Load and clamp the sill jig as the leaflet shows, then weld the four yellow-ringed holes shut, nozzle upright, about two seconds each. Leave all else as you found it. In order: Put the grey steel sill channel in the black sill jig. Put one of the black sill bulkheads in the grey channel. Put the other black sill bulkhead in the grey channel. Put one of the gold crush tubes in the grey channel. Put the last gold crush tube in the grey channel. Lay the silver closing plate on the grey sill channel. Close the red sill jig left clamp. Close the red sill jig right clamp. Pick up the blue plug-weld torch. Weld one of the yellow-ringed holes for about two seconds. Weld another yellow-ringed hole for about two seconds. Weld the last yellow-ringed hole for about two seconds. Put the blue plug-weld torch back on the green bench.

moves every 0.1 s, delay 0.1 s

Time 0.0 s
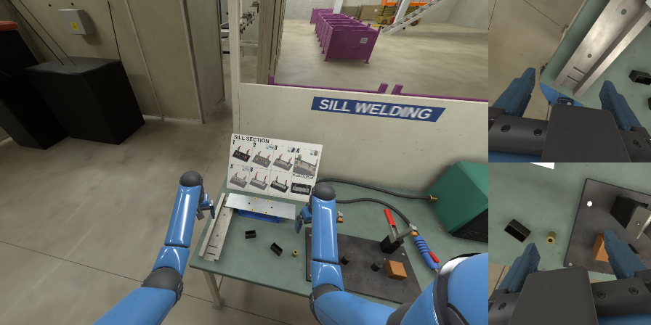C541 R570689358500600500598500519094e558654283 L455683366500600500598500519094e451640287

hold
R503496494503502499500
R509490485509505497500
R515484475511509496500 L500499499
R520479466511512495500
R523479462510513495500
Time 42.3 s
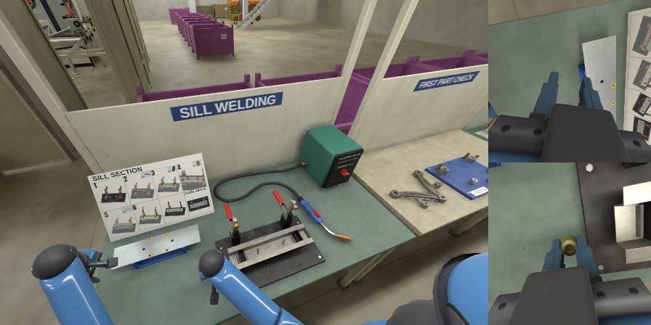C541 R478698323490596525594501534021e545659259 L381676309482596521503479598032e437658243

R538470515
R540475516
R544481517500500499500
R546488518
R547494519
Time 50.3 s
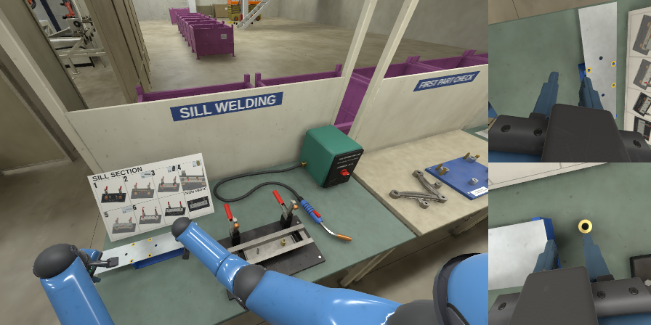C541 R440707361487592538594500533038e510640288 L382676310483596521506480598032e437658245

R527475483499507502500 L531499529495515501500
R535476476498510502500 L535499532496516501500
R538476473497511502500 L536499533498516501500
R539477472497512502500 L535502532498517501500
R539477473497512502500 L534504532497517500500
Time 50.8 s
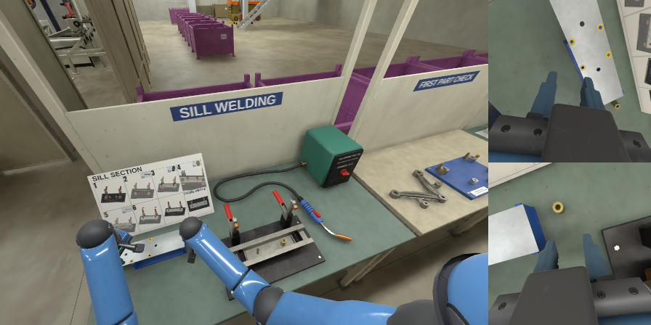C541 R459692348489592537599505515038e525652275 L402676329486597518537488592036e438656253

R541479475497512502500 L534508531495517499500
R544483478498513501500 L533512530493517499500
R548487483498513501500 L532517528493517498500
R551491487497513502500 L530521527495517498500
R553495491497513502500 L529525526496517498500
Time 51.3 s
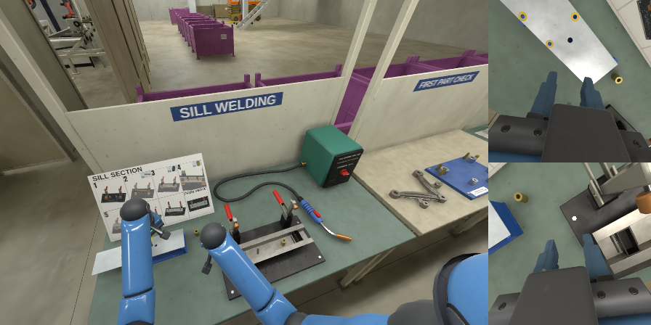C541 R484683337494593535599510492038e540658264 L420684345493599509565497576036e440652266

R553497494498512501500 L529527526496517498500
R553498496499512501500 L528529526497518498500
R553499496499512501500 L528529526497518498500
R554500496498512501500 L528529525497517499500
R554500497498513501500 L527528525497516499500
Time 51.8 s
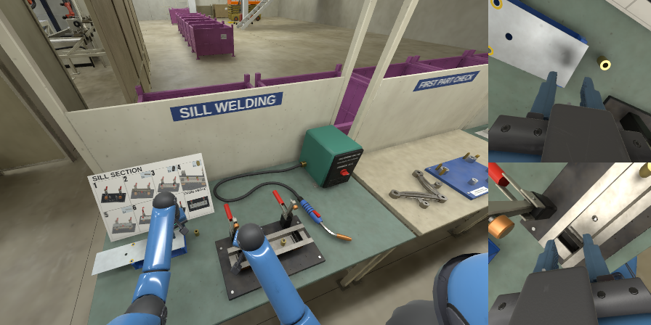C541 R513682335498594533594513470038e552660253 L436701360498600503586500551036e443646279

R553499498498513501500 L524525522498515498500
R553498500499512501500 L518519518499512498500
R553497503499512501500 L511512511499507499500
R553496506499513501500
R552496509499513501500 L500501500
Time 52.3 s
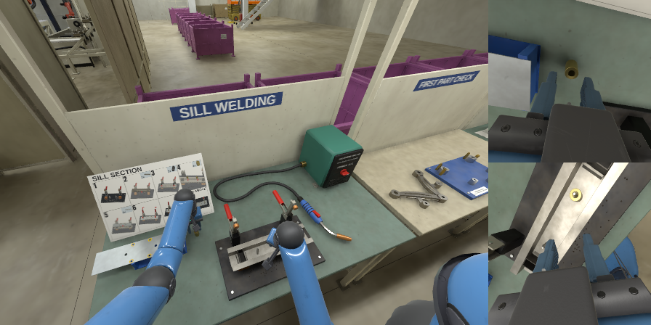C541 R539681336501595530586515450038e554659247 L444710368500600499594500534036e446639289

R552495512499512501500 L499500500
R552495514499512501500
R553495514500513500500
R552495514500513500500
R551494514499512500500
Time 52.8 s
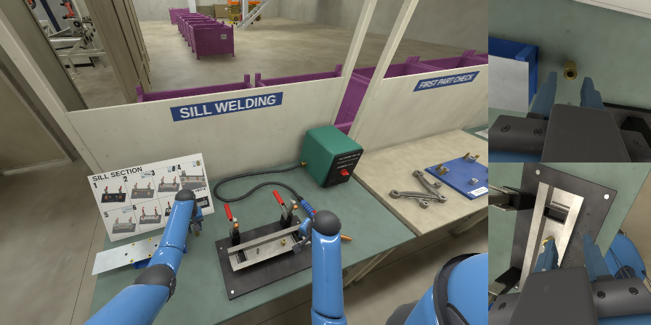C541 R568678342506596529571516432038e554659257 L444710368500600500594500534036e446639289

R546494512499511500500
R536496510500509500500
R523498506500505500500
R510499502500502500500
R502499500
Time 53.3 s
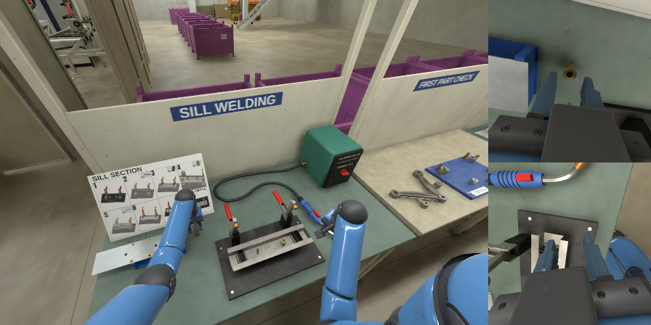C541 R587676347508596527560516422038e558658266 L444710368500600500594500534036e446639289

hold
hold
L500509500500501500500
L500519501
L500521500
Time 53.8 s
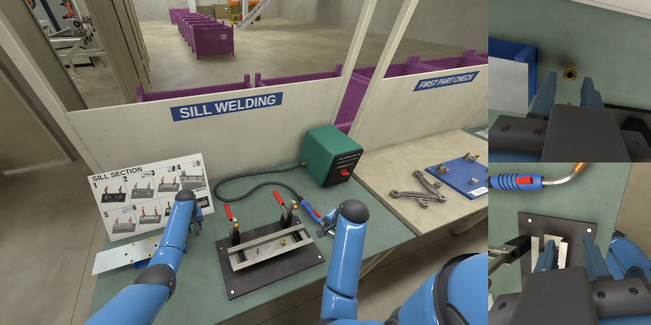C541 R587676348509596527560516422038e558658266 L444714368500600500594500534036e446638290

L500517500
R500500500 L500509500
L500502500
hold
L500500499500500500474
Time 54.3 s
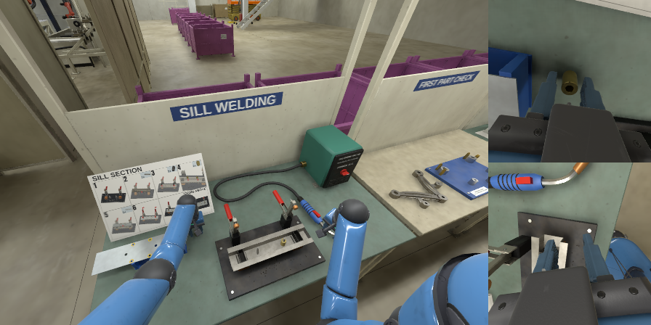C541 R587676348509596527560516422038e558658266 L444719368500600500594500534036e446636292

hold
L500500500
hold
hold
hold
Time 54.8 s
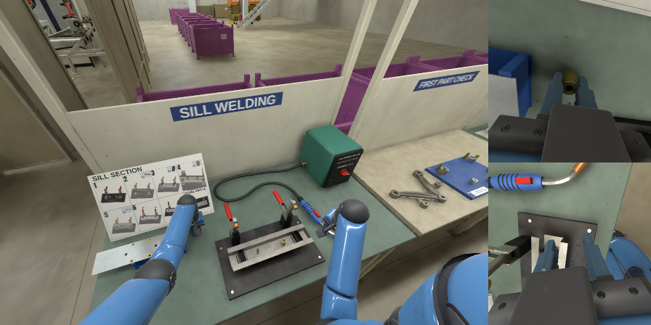C541 R587676348509596527560516422038e558658266 L444719368500600500594500534021e446636292

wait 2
L500487500
L502474499
L508469492
L516469482
L525471474
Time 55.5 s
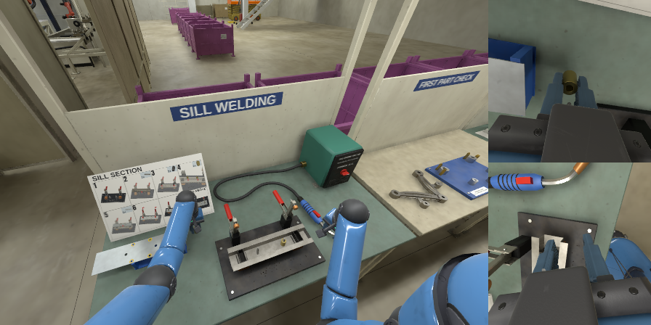C541 R587676348509596527560516422038e558658266 L446708366500600500594500534021e447642284

L530473469
L532474466
L533475467500500500500
L534476468501500500500
L535477468502500499500
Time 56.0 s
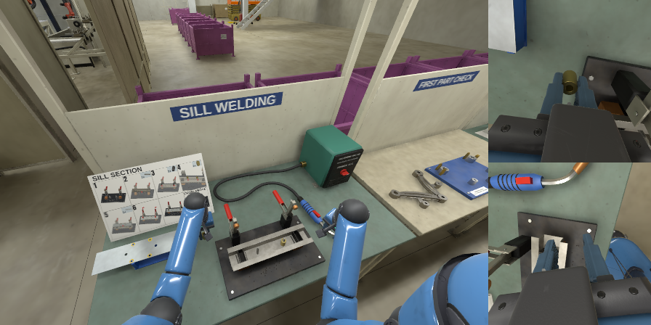C541 R587676348509596527560516422038e558658266 L465692347500600502594500534021e453651269

L538481470503500498500
L542486473504500498500
L546491476503500498500
L549496479501500498500
L550500486499501499500
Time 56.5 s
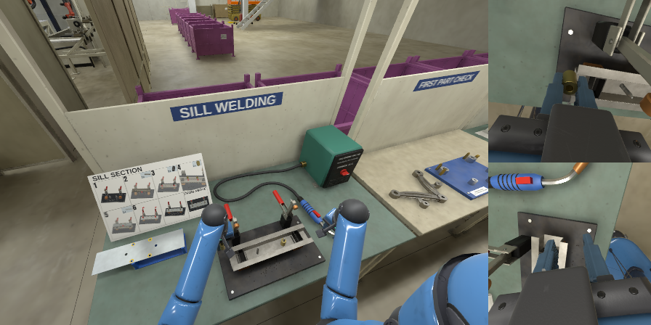C541 R587676348509596527560516422038e558658266 L486685334502600508594495534021e459654260

L551502494497501500500
L549505505495500501500
L545507515495500502500
L535506519497500501500
L523504517499500500500
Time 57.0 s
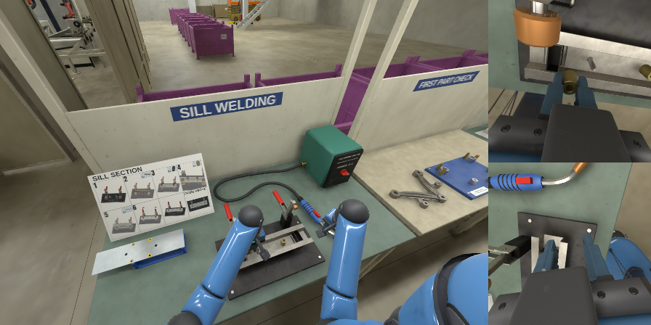C541 R587676348509596527560516422038e558658266 L512688336500600501594500533021e472647270

L511502509500500500500
hold
hold
L499500500
hold
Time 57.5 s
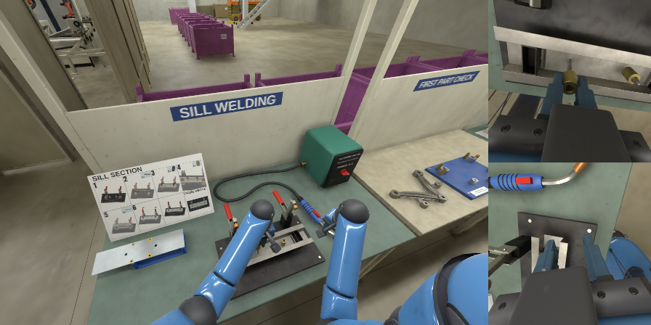C541 R587676348509596527560516422038e558658266 L516689339500600500594500533021e474645273

hold
L500505501499500499500
L500511501
L499511500500499499500
L499511499
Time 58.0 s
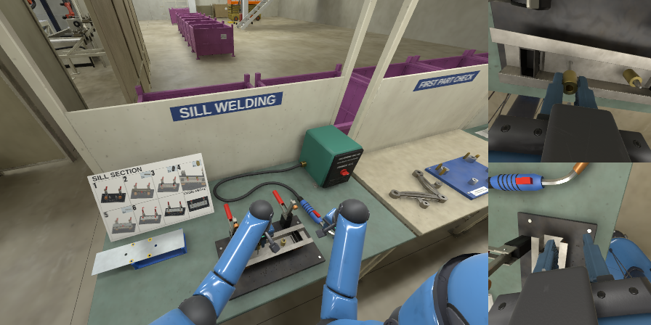C541 R587676348509596527560516422038e558658266 L516692340501600499594500533021e473645273

L500513500
L500516501
L500518501
L499518501
L499514501
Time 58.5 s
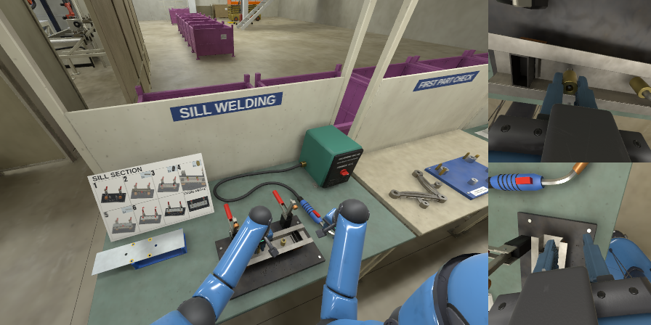C541 R587676348509596527560516422038e558658266 L516701340501600499594499534021e473646272

L499509501
L499504501
hold
hold
L499503501500500500510
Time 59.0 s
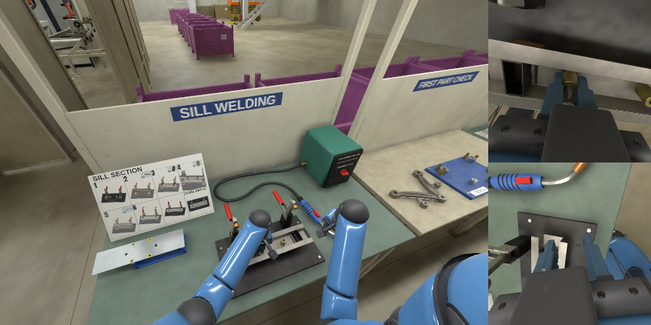C541 R587676348509596527560516422038e558658266 L516703340501600500594499534021e473646273

L499503501500500500509
hold
hold
hold
hold
hold
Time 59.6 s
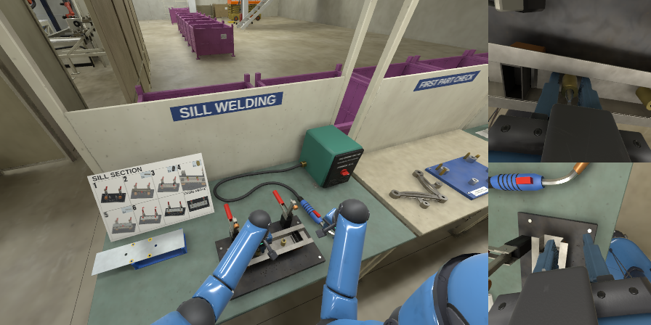C541 R587676348509596527560516422038e558658266 L516704340501600500594499534030e473646272

hold
L500499499
hold
hold
R511500495500504500500 L498488499500501500540
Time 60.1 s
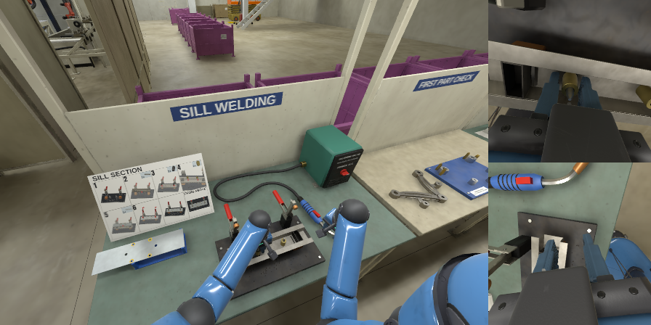C541 R587676347509596527559516421038e558658266 L516703339501600499594499534030e473646272

R523499489499507500500 L495475496500503500540
R532499484499510500500 L486470488501508499540
R537499482500511500500 L475471480503513498540
R532499484500510499500 L466473479505516498540
R522499489500507499500 L459477482506518499530
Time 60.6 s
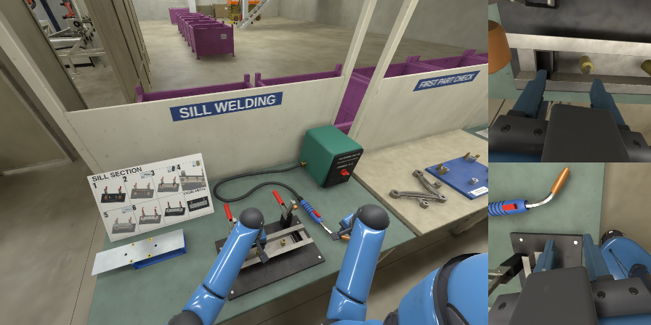C541 R603676340513596524545516412038e560658265 L506689333504600504599495516078e465652263

R510499495500504499500 L453485491506518500500
R503500499 L449491499505518501500
L447495504504518502500
L446498506504518503500
L445500506503518505500
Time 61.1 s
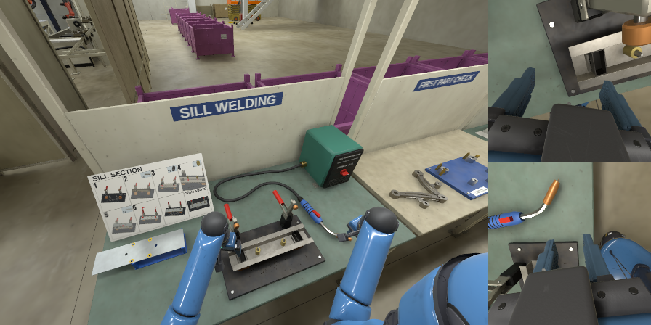C541 R606676339515596524542515411038e561658265 L478684331506599512598496481094e454657253

L445501506501517505500
L446504506499517505500
L446508506497518505500
L446511507496518505500
L447513507496518504500
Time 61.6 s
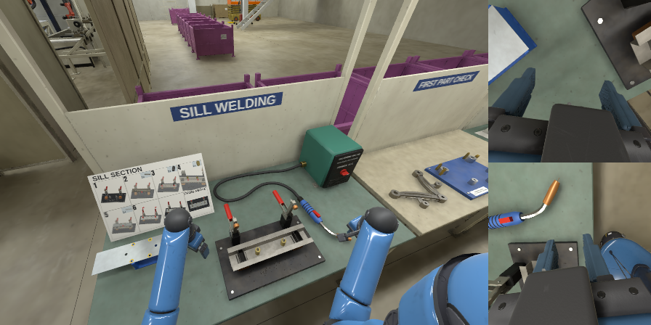C541 R606676339515596524542515411038e561658265 L449687335502600509586503450094e447656255

L448515507495518503500
L448516507495517502500
L448517507496517501500
L448517507497518501500
L448516507498518501500
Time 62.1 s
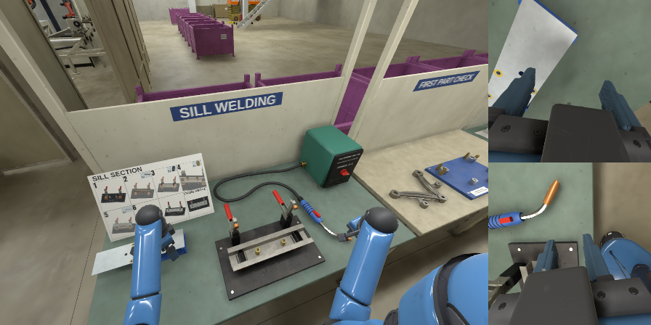C541 R606676339515596524542515411038e561658265 L420696338501600500565499424094e439654263

L449516508500518500500
L449516508501518500500
L450516508501517501500
L459513506500514501500
L470509504500510501500
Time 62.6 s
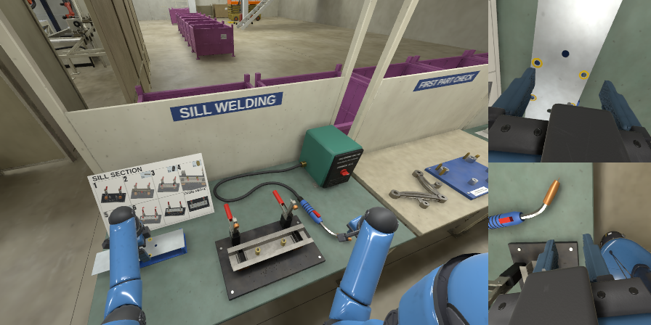C541 R606676339515596524542515411038e561658265 L395704342501600499537499407094e429648270

L484504502501505501500
L495501501
hold
hold
L500503500500501500500
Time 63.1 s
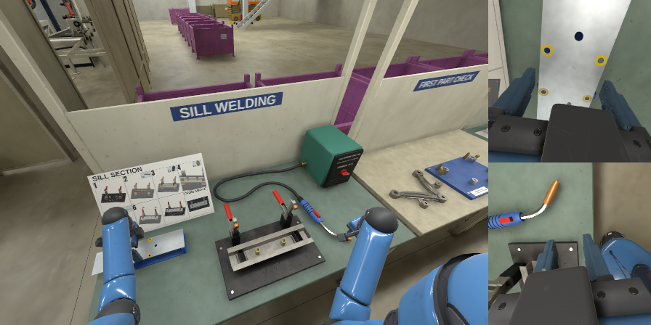C541 R606676339515596524542515411038e561658265 L390705343500600500533500406094e426647272

L500507499
L500509500500500501500
L500509500
hold
L500501499
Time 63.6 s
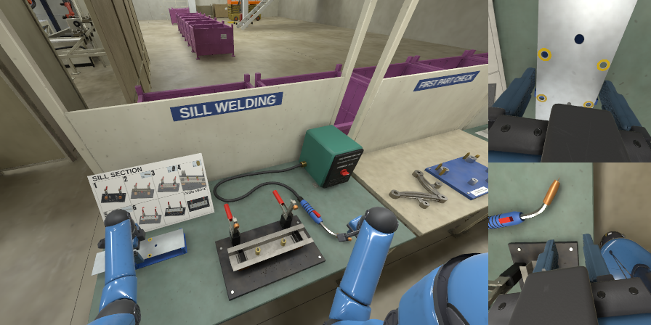C541 R606676339515596524542515411038e561658265 L390709343500600500533500405094e427647271

L500500499500500500486
hold
hold
hold
hold
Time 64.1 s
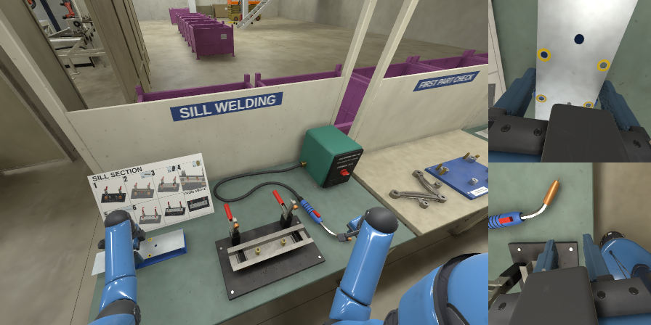C541 R606676339515596524542515411038e561658265 L390709342500600500533500405092e427648271

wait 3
L503487499
L509475497
L524473490
L540476483
L547479480501500500500
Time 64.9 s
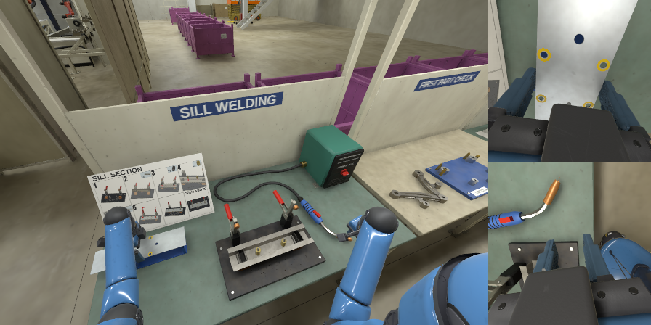C541 R606676339515596523542515411038e562658264 L398701339500600500533500406092e433651265

L548481480502500500500
L548482480503501500500
L547482482505501500500
L548484483506500500500
L549485484505500500500
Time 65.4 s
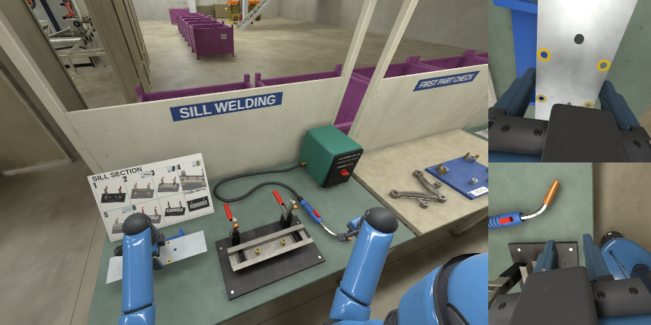C541 R606676339515596523542515411038e561658265 L427690328498600508533508406092e444658249

L551486486504500499500
L554488489503500498500
L555492493502501497500
L555495497502501497500
L555497500501501497500
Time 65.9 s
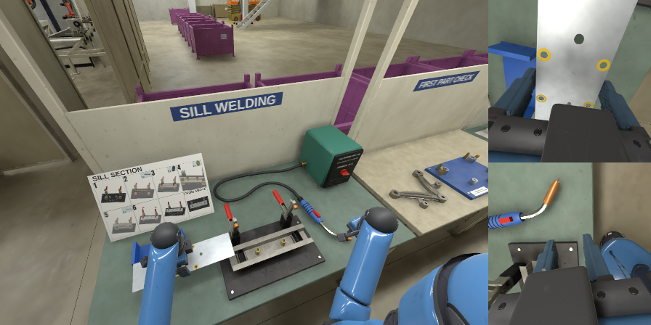C541 R606676339515596524542515411038e561658265 L456686323501599513533512406092e448659242

L555498500500501497500
L556499500499500497500
L556499501498500498500
L555499504497501499500
L554500507496501500500
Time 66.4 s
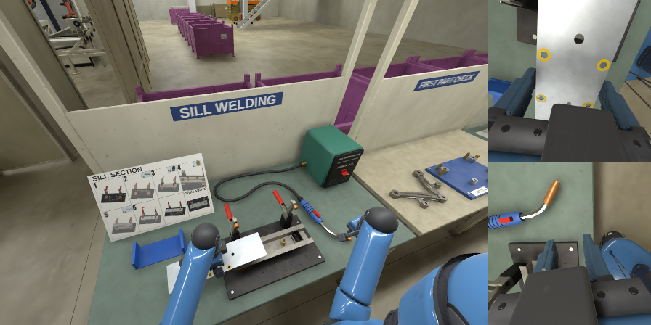C541 R606676339515596524542515411038e561658265 L486686324503599510533508406092e455657250

L553502512495500501500
L551504517495500501500
L549505522496500501500
L547506525496500502500
L546506527
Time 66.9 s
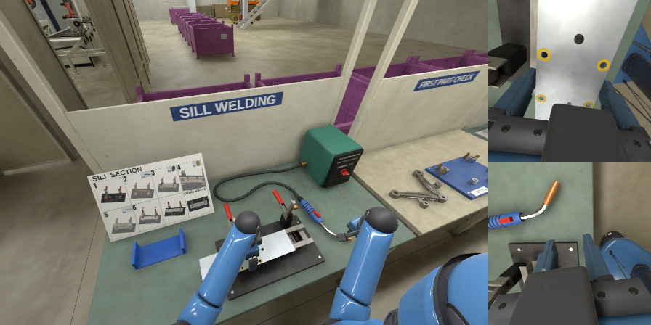C541 R606676339515596523542515411038e561658265 L511689332500600501534501406092e471648268

L545506528
L537505523
L527502517
L515499509
hold
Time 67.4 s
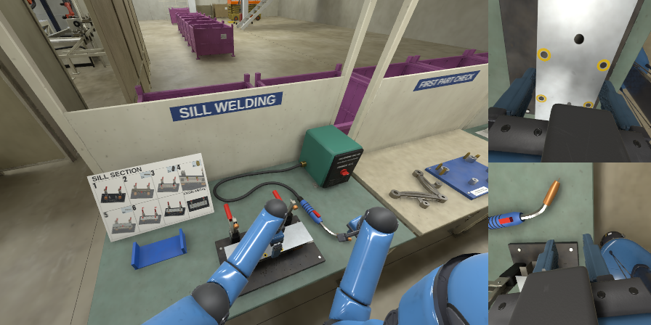C541 R606676339515596523542515411038e561658265 L529693344499600499533500406092e483637279

hold
hold
L499503500
L499508500
L500509500
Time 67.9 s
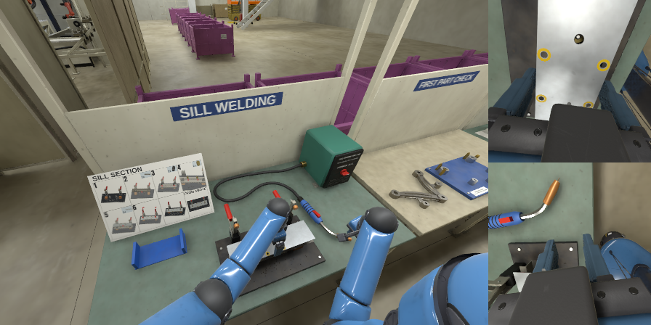C541 R606676339515596524542515411038e561658265 L530695344500600500533500406092e483637280

L500507501
L500506500
L500505500
L500503499
hold
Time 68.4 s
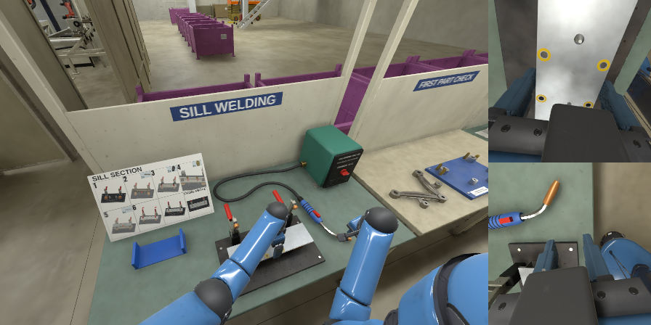C541 R606676339515596524542515411038e561658265 L530699345500600500533500406092e483636280

hold
L500501500500500500510
hold
hold
hold
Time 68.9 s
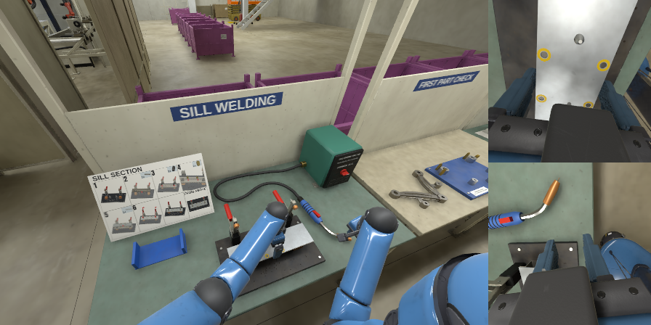C541 R606676339515596524542515411038e561658265 L530699345500600499533499406092e483636281

hold
hold
hold
L496487499502502500460
L490473498503504499460
L482463497505507498460
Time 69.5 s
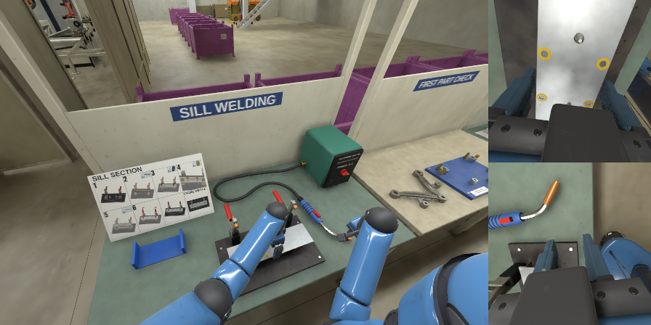C541 R606676339515596523542515411038e561658265 L529696344500600502531501405094e481639278

L475457495507510497460
L472455494508512497460
L472457495508512497460
L476466498508510497460
L480475501507508498470
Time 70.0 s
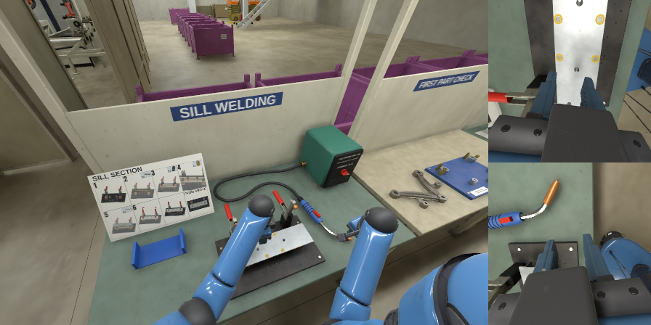C541 R606676339515596524542515411038e561658265 L515671342509598517512516402016e471647271

L483480502507507498500
L481481503507507498500
L470482509506509499500
L458485517507511500500
L454495524508512500500
